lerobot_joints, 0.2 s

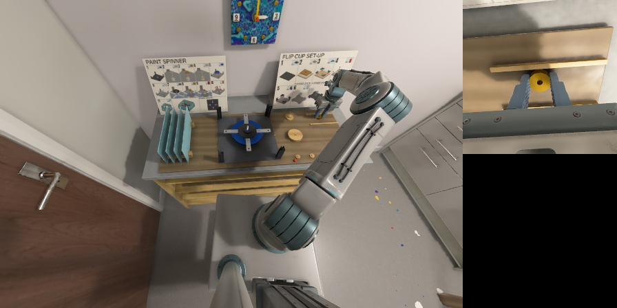R joints 43 60 30 63 -29 64 -20, 645 -309 25, 0 0 -100, 13 -99 -1, 29. Torso joints 514. Base. Camera -9 153 660, 51 3 -86, 5 -100 0
{"j1.pos": 42.6, "j2.pos": 60.5, "j3.pos": 30.4, "j4.pos": 62.8, "j5.pos": -29.1, "j6.pos": 63.9, "j7.pos": -20.2, "grip.pos": 26, "t1.pos": 514.4, "forward.pos": 0.0, "left.pos": 0.0, "turn_left.pos": 0.0}

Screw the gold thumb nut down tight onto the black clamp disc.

{"j1.pos": 42.8, "j2.pos": 59.2, "j3.pos": 30.8, "j4.pos": 63.3, "j5.pos": -28.8, "j6.pos": 64.7, "j7.pos": -21.1, "grip.pos": 20, "t1.pos": 514.5, "forward.pos": 0.2, "left.pos": 0.0, "turn_left.pos": 0.0}
